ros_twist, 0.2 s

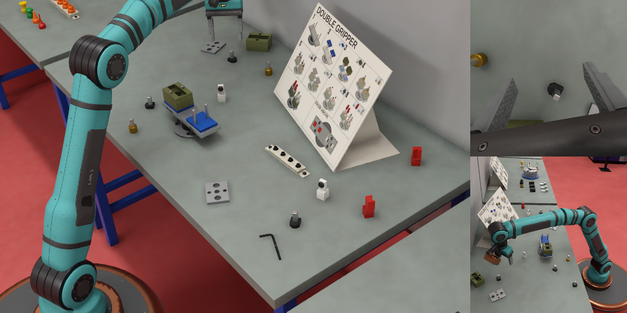R 820 277 120, -12 -15 -98, -77 64 0, 76. Base. Camera -164 -1333 1119, 41 67 -62, 82 -57 -8

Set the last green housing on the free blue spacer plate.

twist: {linear: {x: 0.189, y: 0.088, z: -0.023}, angular: {x: -0.14, y: 0.04, z: 1.83}}
gripper: {position: 0.076}
cmd_vel: {linear: {x: 0.000, y: 0.000}, angular: {z: 0.00}}
